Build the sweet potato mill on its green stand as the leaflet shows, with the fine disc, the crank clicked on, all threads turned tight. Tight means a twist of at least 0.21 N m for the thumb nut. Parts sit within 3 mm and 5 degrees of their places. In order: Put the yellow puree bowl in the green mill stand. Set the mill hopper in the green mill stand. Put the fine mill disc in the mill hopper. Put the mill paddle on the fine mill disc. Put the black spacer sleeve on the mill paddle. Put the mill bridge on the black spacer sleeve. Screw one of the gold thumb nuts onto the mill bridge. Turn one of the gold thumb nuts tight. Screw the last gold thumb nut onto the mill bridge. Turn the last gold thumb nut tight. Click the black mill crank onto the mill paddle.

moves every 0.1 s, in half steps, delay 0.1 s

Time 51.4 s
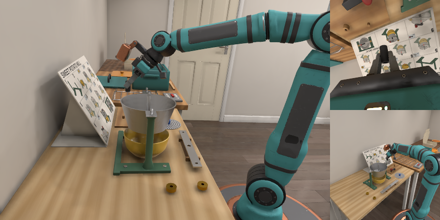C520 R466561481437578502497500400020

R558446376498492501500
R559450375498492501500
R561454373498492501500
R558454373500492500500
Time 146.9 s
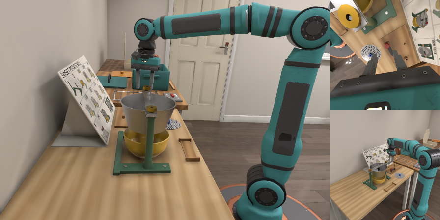C520 R484566484500600500401500514044

R489590597502464499500
R491588589501468502500
R492588570501476502500
R496578545501484502500
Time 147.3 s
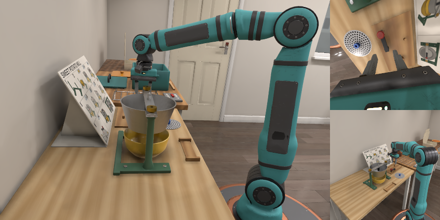C520 R482581499500600500400500495044

R498558524
R502536509
R502518503
R502508499
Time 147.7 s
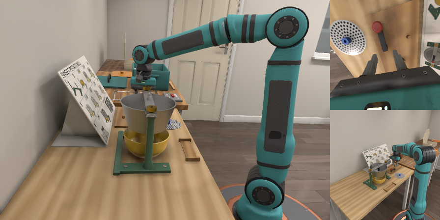C520 R482591504500600500401500490044

hold
hold
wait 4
R502496496
hold
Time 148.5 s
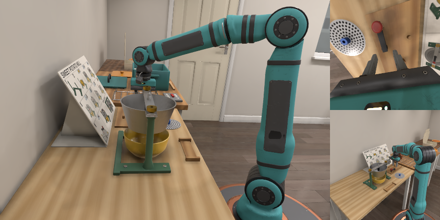C520 R481592504500600500401500490044

hold
hold
hold
R503510498500498500500
R503526498500496500500
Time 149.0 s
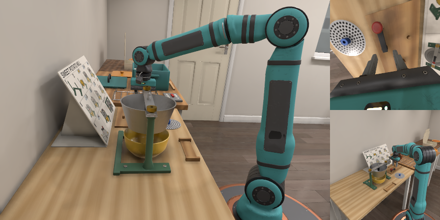C520 R482592504500600500401500490044

R504546495500494500500
R504558495
R502554496
R503544498
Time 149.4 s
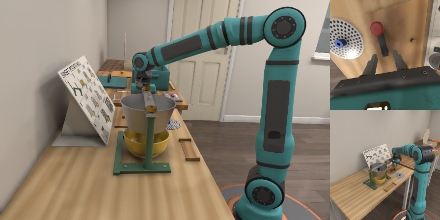C520 R482599503500600500401500487044

R502528499
hold
R502504499
R502500499
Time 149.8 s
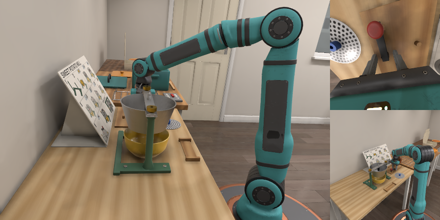C520 R482604503500600500401500487044

hold
hold
R502498499500500500460
R502498499500500500460
R502498499500500500466
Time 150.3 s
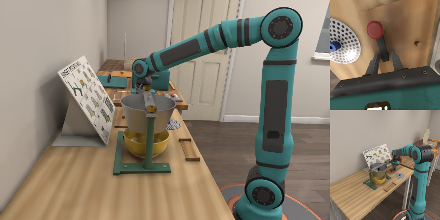C520 R482605503500600500401500487023

hold
R502490499
R502478499
R502452499
R502422499
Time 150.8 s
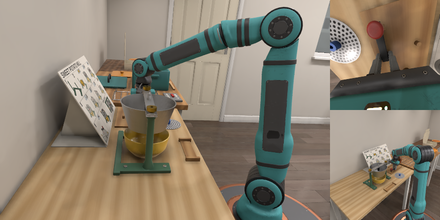C520 R482604503500600500401500487021

R502392496500498500500
R504370495500496500500
R503360488500488500500
R503358480499478498500
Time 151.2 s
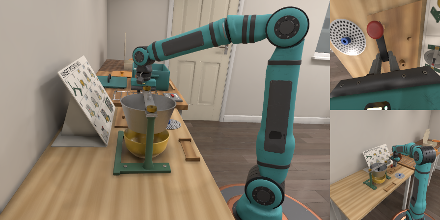C520 R482589503500600500401500486021

R506366468499464498500
R507380455500448500500
R510404443500434500500
R511430437500426500500
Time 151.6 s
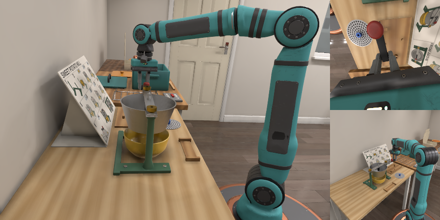C520 R482567499500600500405500469021

R511450435498424501500
R510466436498422501500
R511472435498422501500
R510476433500422500500
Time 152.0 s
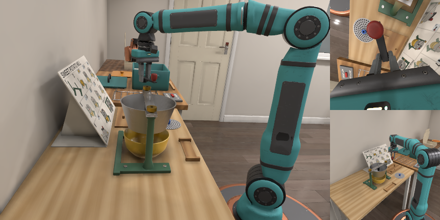C520 R484557489500600500426500432021

R510478433500422500500
R510478433499422498500
R511476435497424500500
R513476436497424500500
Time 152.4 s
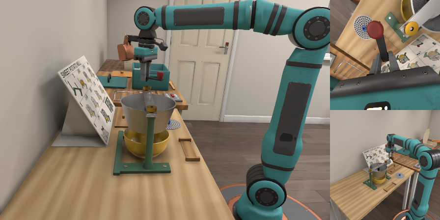C520 R485554478500600500463501407021

R510478436498422501500
R511478435500422500500
R511476435500422500500
R511476435500422500500
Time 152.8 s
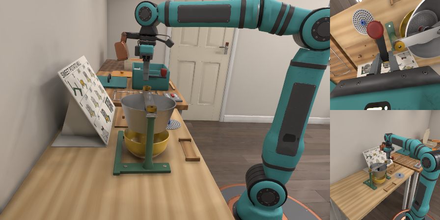C520 R487551467500600500507500400021

R510476436498422501500
R510478436497422500500
R510478436497424500500
R511476435500424500500
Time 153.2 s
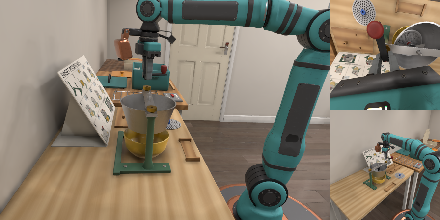C520 R488547457500600500550500413021

R511476435500422500500
R511476435500422500500
R510478436497422500500
R510478436497422500500
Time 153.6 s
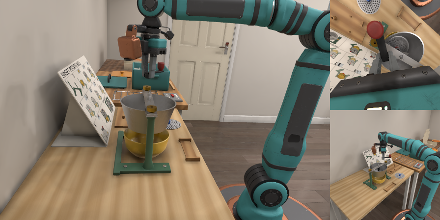C520 R490544446500600500582500443021

R511478437498422501500
R513480436500422500500
R511498440500430500500
R509528451500442500500
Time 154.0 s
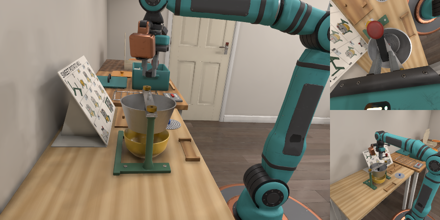C520 R491540436500600500599500484021

R507550465500460500500
R504552482500476500500
R504538492
R502520499
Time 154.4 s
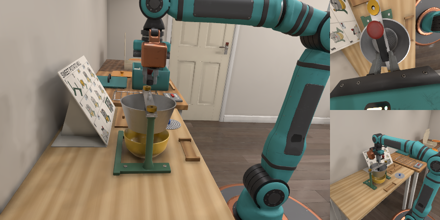C520 R492546429500600500599500512021

R503508500
hold
hold
hold
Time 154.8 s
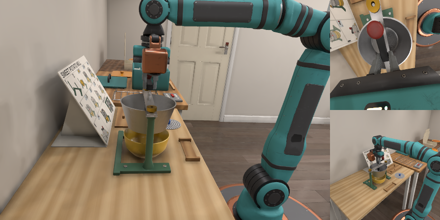C520 R493549429500600500599500513021

hold
hold
R501498502
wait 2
R501504502
R501510502498498501500
R501518502
R501520502
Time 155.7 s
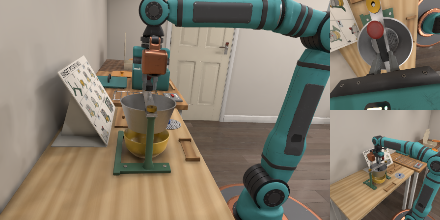C520 R492551429500600500599500514021

R503522500
R503522500
R503522500
R501522502
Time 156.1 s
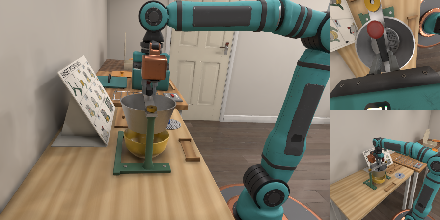C520 R492554429500600499599500514021

R503522500
R500526500
R500528500
hold
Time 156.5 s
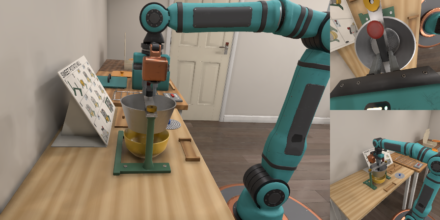C520 R492555429499600499599501514021

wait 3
R501516502
R501508502
R501500502
R501494502
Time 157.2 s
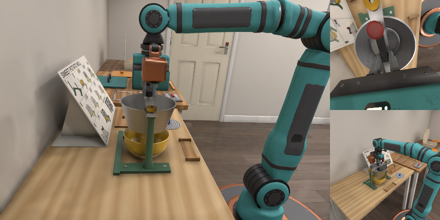C520 R492555429500600499599501514021

R503492500
hold
hold
hold
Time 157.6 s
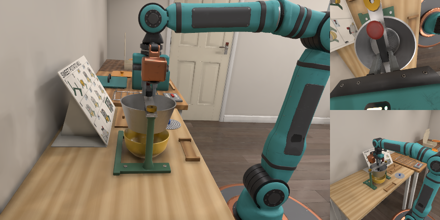C520 R492555429500600499599500514021

R503498500
R503500500500500500515
hold
R501500502
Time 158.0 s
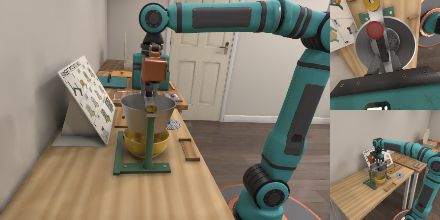C520 R492555429500600499599500514036

hold
hold
R503486500
R504468499500502500534
R510438500498504501500
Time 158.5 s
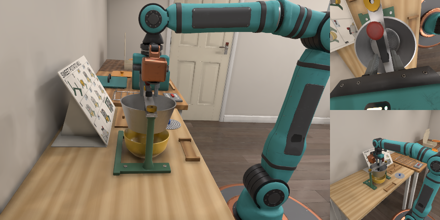C520 R492555429500600500599500514036

R519412499497510500500
R540404500493520500500
R563412501488532501500
R580428501485542503500
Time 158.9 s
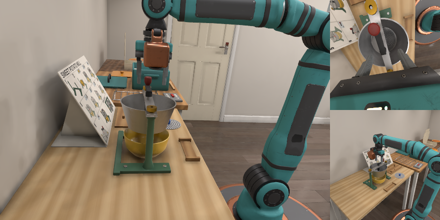C520 R495544429500600498600500509070

R587438500485546503500
R588444502485548503500
R587446503484548502500
R586448502484546502500
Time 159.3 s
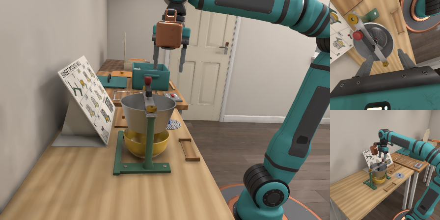C520 R508533430497599490599502484070

R581452502484542502500
R564462500488534501500
R547472500491526502500
R527484500
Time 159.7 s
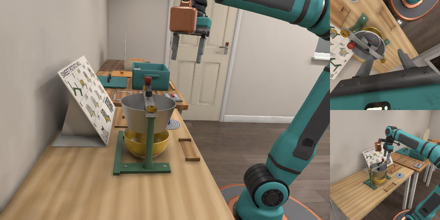C520 R521525430492598483592501461070

hold
hold
hold
hold
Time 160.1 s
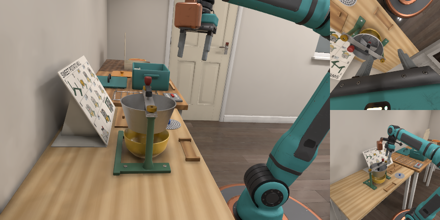C520 R524523430491598481589500455070

hold
hold
hold
hold
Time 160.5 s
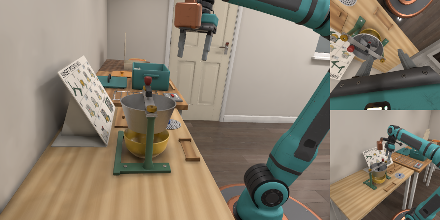C520 R524523430491598481589500455070

hold
hold
hold
hold
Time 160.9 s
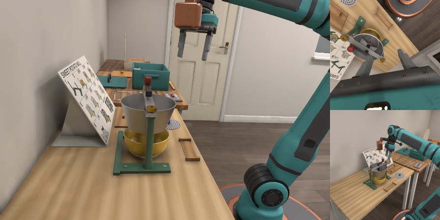C520 R524523430491598481589500455070

done
